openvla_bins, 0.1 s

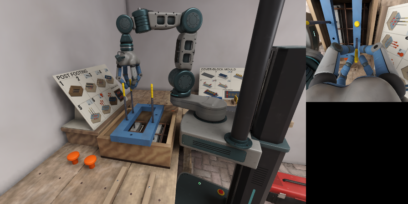R -113 -86 684, 3 93 37, -53 -30 79, 25, tips 0 -22 157, 22 0 158, 0 22 158, -22 0 158. Base. Camera 470, -3 -93 -37

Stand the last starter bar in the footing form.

128 119 124 128 128 128 55 128 128 128 128 128 128 128 128 128 128 128 128 128 128 128
